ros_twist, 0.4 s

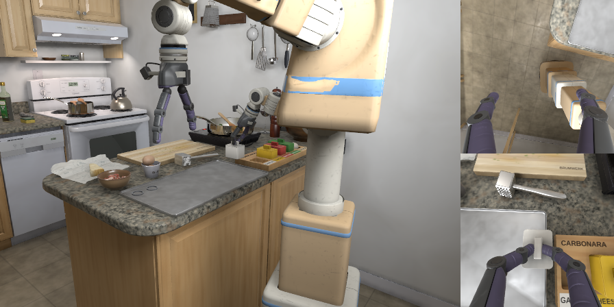R 431 -402 1033, 48 -13 -87, -26 -97 0, 7, tips 0 -11 145, 0 13 146. L 294 286 1221, 0 0 -100, 0 -100 0, 126, tips 0 75 146, 0 -74 147. Base. Camera -115 926 1376, 38 -89 -27, -92 -40 1

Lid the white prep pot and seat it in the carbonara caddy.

right_twist: {linear: {x: -0.106, y: -0.119, z: -0.003}, angular: {x: 0.00, y: 0.00, z: 0.00}}
right_gripper: {position: 0.000}
right_thumb: {thumb_x: 0.000, thumb_y: 0.000, thumb_z: 0.000}
right_index: {index_x: 0.000, index_y: 0.000, index_z: 0.000}
left_twist: {linear: {x: 0.000, y: 0.001, z: 0.000}, angular: {x: 0.00, y: 0.00, z: 0.00}}
left_gripper: {position: 0.126}
left_thumb: {thumb_x: 0.000, thumb_y: 0.000, thumb_z: 0.000}
left_index: {index_x: 0.000, index_y: 0.000, index_z: 0.000}
cmd_vel: {linear: {x: 0.000, y: 0.000}, angular: {z: 0.000}}
